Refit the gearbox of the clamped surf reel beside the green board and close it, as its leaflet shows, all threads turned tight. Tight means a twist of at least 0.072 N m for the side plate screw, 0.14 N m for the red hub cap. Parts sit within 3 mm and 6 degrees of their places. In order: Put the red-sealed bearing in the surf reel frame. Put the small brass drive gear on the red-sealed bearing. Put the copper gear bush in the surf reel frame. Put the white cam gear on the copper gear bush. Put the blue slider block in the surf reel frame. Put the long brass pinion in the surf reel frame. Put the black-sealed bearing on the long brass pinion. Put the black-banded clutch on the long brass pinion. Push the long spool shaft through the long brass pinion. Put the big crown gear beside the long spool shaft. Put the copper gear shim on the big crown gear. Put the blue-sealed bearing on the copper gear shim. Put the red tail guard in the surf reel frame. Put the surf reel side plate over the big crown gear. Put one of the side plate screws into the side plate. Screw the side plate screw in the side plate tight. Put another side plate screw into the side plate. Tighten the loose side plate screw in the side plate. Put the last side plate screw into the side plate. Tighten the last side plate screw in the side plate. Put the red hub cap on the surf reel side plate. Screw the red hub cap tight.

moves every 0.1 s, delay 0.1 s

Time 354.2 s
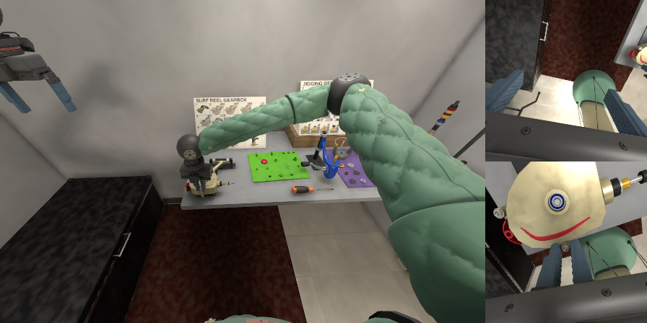C542 R459640361500600500600500501014e578548372 L368553360500600500600500506110e310535257 E496541

R501502501500443500500
R501501501500444500500e497497500
R501502501500443499500
R500501501500443499500
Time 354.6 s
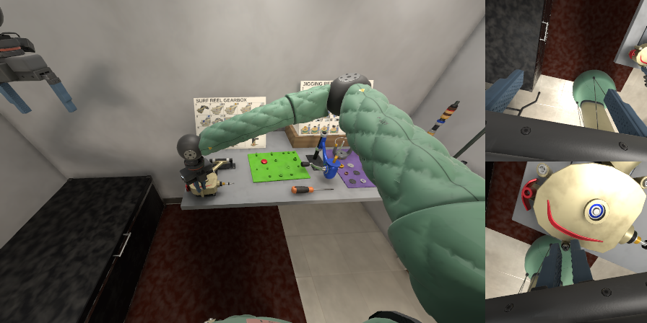C542 R459640361500600500568500574014e578548372 L368553360500600500600500506110e309535257 E496541

R501502501500445500500e498497500
R501501501500461500500
R501502501500483500500
hold
